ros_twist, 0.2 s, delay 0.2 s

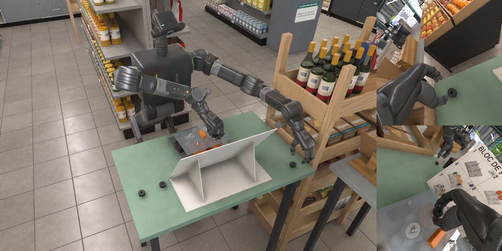R 447 72 100, -1 1 -100, 86 51 0, 22, tips 15 29 124, 24 66 126, 7 66 125, -10 43 56, -22 42 51. L 728 350 67, 0 0 -100, -99 -13 0, 45, tips 15 -17 124, 23 -76 126, 6 -77 126, -10 -40 66, -22 -39 60. Base. Camera 1319 -508 992, -70 35 -63, 46 89 -1

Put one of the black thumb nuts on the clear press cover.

right_twist: {linear: {x: -0.001, y: 0.004, z: 0.000}, angular: {x: -0.01, y: -0.01, z: -1.87}}
right_gripper: {position: 0.007}
right_thumb: {thumb_x: -0.005, thumb_y: -0.021, thumb_z: 0.006}
right_index: {index_x: 0.000, index_y: 0.020, index_z: 0.005}
right_middle: {middle_x: 0.001, middle_y: 0.013, middle_z: 0.006}
right_ring: {ring_x: 0.000, ring_y: 0.000, ring_z: 0.000}
right_little: {little_x: 0.000, little_y: 0.000, little_z: 0.000}
left_twist: {linear: {x: -0.001, y: 0.002, z: 0.000}, angular: {x: 0.00, y: 0.00, z: 0.00}}
left_gripper: {position: 0.044}
left_thumb: {thumb_x: 0.000, thumb_y: 0.000, thumb_z: 0.000}
left_index: {index_x: 0.000, index_y: 0.000, index_z: 0.000}
left_middle: {middle_x: 0.000, middle_y: 0.000, middle_z: 0.000}
left_ring: {ring_x: 0.000, ring_y: 0.000, ring_z: 0.000}
left_little: {little_x: 0.000, little_y: 0.000, little_z: 0.000}
cmd_vel: {linear: {x: 0.000, y: 0.000}, angular: {z: 0.00}}
